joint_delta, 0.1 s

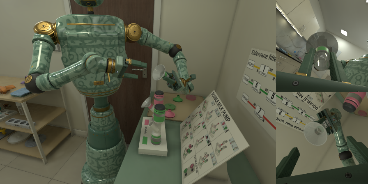R joints 49 9 -63 105 83 -46 127, 357 194 1188, 0 97 -24, -71 -17 -68, 100. L joints 16 72 -51 88 -127 -102 111, 362 324 1159, 25 -84 49, -87 3 50, 30. Torso joints 465. Base. Camera 976 12 1366, -88 25 -40, 27 96 0

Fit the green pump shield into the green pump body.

R500500500500501500499500 L589506469519364541651494 B500500500
